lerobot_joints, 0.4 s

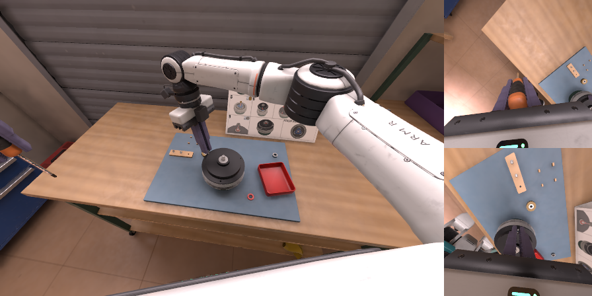R joints 92 -3 -93 54 97 -102 14, 491 -4 119, -18 -17 -97, 70 -72 0, 8. L joints 114 71 -90 100 102 -111 71, 410 401 271, 0 0 -100, 64 -77 0, 29. Torso joints 384. Base. Head -8 49. Camera 147 -11 510, 65 -9 -75, -14 -99 0
{"right_j1.pos": 91.9, "right_j2.pos": -3.3, "right_j3.pos": -93.4, "right_j4.pos": 54.2, "right_j5.pos": 97.1, "right_j6.pos": -102.0, "right_j7.pos": 13.6, "right_grip.pos": 7, "left_j1.pos": 114.3, "left_j2.pos": 70.8, "left_j3.pos": -89.9, "left_j4.pos": 99.5, "left_j5.pos": 102.1, "left_j6.pos": -111.0, "left_j7.pos": 70.8, "left_grip.pos": 22, "t1.pos": 383.6, "forward.pos": 0.0, "left.pos": 0.0, "turn_left.pos": 0.0, "pan.pos": -8.2, "tilt.pos": 49.0}

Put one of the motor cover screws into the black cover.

{"right_j1.pos": 91.4, "right_j2.pos": -3.3, "right_j3.pos": -93.6, "right_j4.pos": 54.5, "right_j5.pos": 96.6, "right_j6.pos": -101.4, "right_j7.pos": 13.7, "right_grip.pos": 6, "left_j1.pos": 114.3, "left_j2.pos": 70.8, "left_j3.pos": -89.9, "left_j4.pos": 99.5, "left_j5.pos": 102.1, "left_j6.pos": -111.0, "left_j7.pos": 70.8, "left_grip.pos": 0, "t1.pos": 383.6, "forward.pos": -0.1, "left.pos": 0.0, "turn_left.pos": 0.0, "pan.pos": -8.2, "tilt.pos": 49.0}
